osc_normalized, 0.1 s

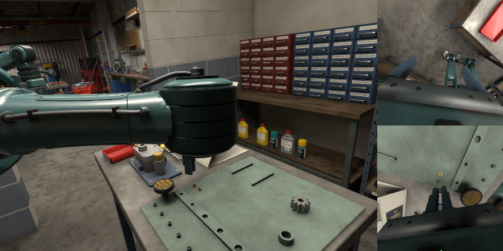R 437 -294 61, 0 1 -100, -99 -15 0, 9. L 337 319 214, 0 0 -100, 0 -100 0, 110. Base. Camera 11 -631 376, 75 57 -33, 58 -81 -10

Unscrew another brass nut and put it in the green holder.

[-0.026, -0.087, -0.064, 0.000, 0.005, -0.224, 1.00, 0.000, 0.000, 0.000, 0.000, 0.000, 0.000, -1.00, 0.000, 0.000, 0.000]
